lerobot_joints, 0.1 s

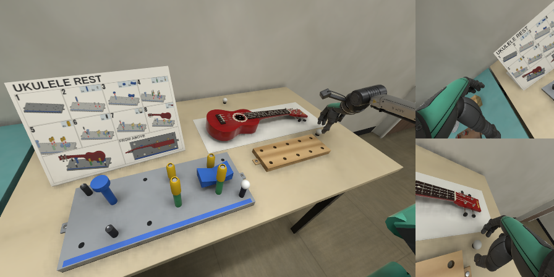R joints 80 83 -86 65 -103 44 -151, 489 -694 51, -1 1 -100, 77 -64 -2, 47, tips 15 16 124, 24 78 125, 7 78 125, -10 40 66, -21 39 60. L joints 4 90 35 109 89 -85 19, 448 419 325, 0 -1 -100, -100 0 0, 96, tips 15 12 123, 21 -106 124, 4 -106 125, -13 -107 122, -28 -104 102. Torso joints 239. Base. Head -20 36. Camera 140 -30 473, 68 -28 -68, -34 -94 4
{"right_j1.pos": 80.0, "right_j2.pos": 83.5, "right_j3.pos": -85.6, "right_j4.pos": 64.8, "right_j5.pos": -103.3, "right_j6.pos": 44.4, "right_j7.pos": -150.7, "right_grip.pos": 49, "right_thumb_x.pos": 15.4, "right_thumb_y.pos": 15.5, "right_thumb_z.pos": 124.3, "right_index_x.pos": 24.1, "right_index_y.pos": 77.9, "right_index_z.pos": 125.4, "right_middle_x.pos": 6.5, "right_middle_y.pos": 78.1, "right_middle_z.pos": 125.0, "right_ring_x.pos": -9.6, "right_ring_y.pos": 40.2, "right_ring_z.pos": 65.7, "right_little_x.pos": -21.3, "right_little_y.pos": 39.3, "right_little_z.pos": 59.8, "left_j1.pos": 4.5, "left_j2.pos": 89.9, "left_j3.pos": 35.2, "left_j4.pos": 108.9, "left_j5.pos": 88.7, "left_j6.pos": -85.3, "left_j7.pos": 19.0, "left_grip.pos": 100, "left_thumb_x.pos": 15.0, "left_thumb_y.pos": 12.0, "left_thumb_z.pos": 123.1, "left_index_x.pos": 21.1, "left_index_y.pos": -105.7, "left_index_z.pos": 124.2, "left_middle_x.pos": 4.0, "left_middle_y.pos": -106.2, "left_middle_z.pos": 125.3, "left_ring_x.pos": -12.5, "left_ring_y.pos": -106.9, "left_ring_z.pos": 121.5, "left_little_x.pos": -28.1, "left_little_y.pos": -104.4, "left_little_z.pos": 102.2, "t1.pos": 238.6, "forward.pos": 0.0, "left.pos": 0.0, "turn_left.pos": 0.0, "pan.pos": -19.9, "tilt.pos": 35.9}

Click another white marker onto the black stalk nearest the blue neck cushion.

{"right_j1.pos": 79.8, "right_j2.pos": 83.5, "right_j3.pos": -85.7, "right_j4.pos": 65.0, "right_j5.pos": -103.7, "right_j6.pos": 43.9, "right_j7.pos": -150.1, "right_grip.pos": 49, "right_thumb_x.pos": 15.5, "right_thumb_y.pos": 15.6, "right_thumb_z.pos": 124.3, "right_index_x.pos": 24.1, "right_index_y.pos": 77.9, "right_index_z.pos": 125.4, "right_middle_x.pos": 6.6, "right_middle_y.pos": 78.2, "right_middle_z.pos": 124.9, "right_ring_x.pos": -9.7, "right_ring_y.pos": 40.3, "right_ring_z.pos": 65.4, "right_little_x.pos": -21.0, "right_little_y.pos": 39.2, "right_little_z.pos": 59.1, "left_j1.pos": 4.5, "left_j2.pos": 90.0, "left_j3.pos": 35.1, "left_j4.pos": 108.9, "left_j5.pos": 88.7, "left_j6.pos": -85.3, "left_j7.pos": 19.0, "left_grip.pos": 100, "left_thumb_x.pos": 15.0, "left_thumb_y.pos": 12.0, "left_thumb_z.pos": 123.1, "left_index_x.pos": 21.1, "left_index_y.pos": -105.6, "left_index_z.pos": 124.2, "left_middle_x.pos": 4.0, "left_middle_y.pos": -106.2, "left_middle_z.pos": 125.3, "left_ring_x.pos": -12.6, "left_ring_y.pos": -106.9, "left_ring_z.pos": 121.5, "left_little_x.pos": -28.1, "left_little_y.pos": -104.4, "left_little_z.pos": 102.2, "t1.pos": 238.6, "forward.pos": 0.0, "left.pos": 0.0, "turn_left.pos": 0.0, "pan.pos": -19.9, "tilt.pos": 35.9}
